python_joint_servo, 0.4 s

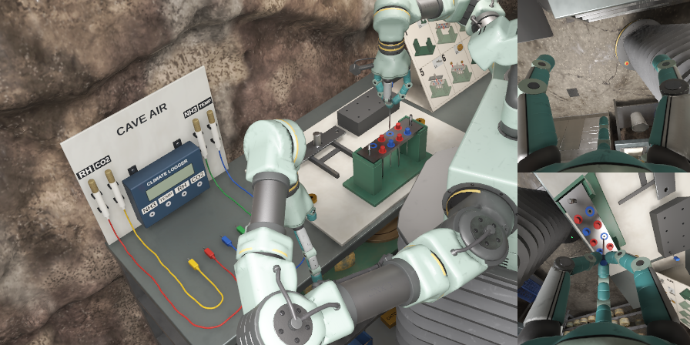R joints 89 62 -69 129 -128 135 -82, 364 -291 245, 0 0 -100, 18 -98 0, 6, tips 0 -11 146, 10 5 146, -9 5 146. L joints 122 64 -86 127 -109 135 -73, 324 299 346, 0 0 -100, 0 -100 0, 142, tips 0 82 147, 71 -41 147, -71 -41 147. Torso joints 427. Base. Camera -70 863 1159, 45 -59 -67, -86 -50 -14
right.servo_j([1.553, 1.085, -1.198, 2.256, -2.228, 2.352, -1.424])
right.gripper.move(0.006)
right.move_thumb(0.000, -0.011, 0.146)
right.move_index(0.010, 0.005, 0.146)
right.move_middle(-0.009, 0.005, 0.146)
left.servo_j([2.124, 1.123, -1.509, 2.219, -1.907, 2.358, -1.267])
left.gripper.move(0.142)
left.move_thumb(0.000, 0.082, 0.147)
left.move_index(0.071, -0.041, 0.147)
left.move_middle(-0.071, -0.041, 0.147)
torso.move(0.427)
base.move(0.000, 0.000, 0.000)

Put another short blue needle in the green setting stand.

right.servo_j([1.513, 1.103, -1.200, 2.268, -2.238, 2.316, -1.414])
right.gripper.move(0.000)
right.move_thumb(0.000, 0.000, 0.140)
right.move_index(-0.005, -0.003, 0.136)
right.move_middle(0.005, -0.003, 0.136)
base.move(0.000, 0.000, 0.001)
